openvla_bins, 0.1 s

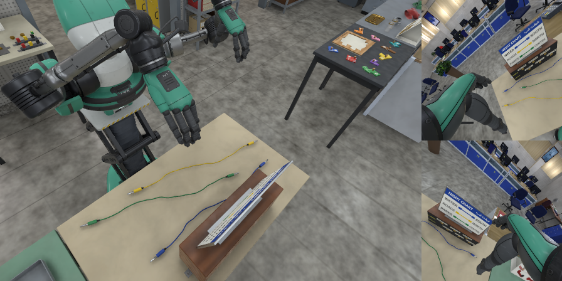R -76 -44 557, -9 62 78, 71 59 -38, 96, tips 15 -12 123, 21 106 124, 4 106 125, -13 107 122, -28 104 102. L 59 -320 837, -9 62 78, -71 -59 38, 96, tips 15 12 123, 21 -106 124, 4 -106 125, -13 -107 122, -28 -104 102. Base. Camera 991, 9 -62 -78

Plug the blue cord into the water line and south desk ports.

128 128 128 128 128 128 255 128 128 128 128 128 128 128 128 128 128 128 128 128 128 128 128 128 128 128 128 128 218 128 128 128 126 128 128 129 150 114 128 150 121 130 147 132 128 128 128
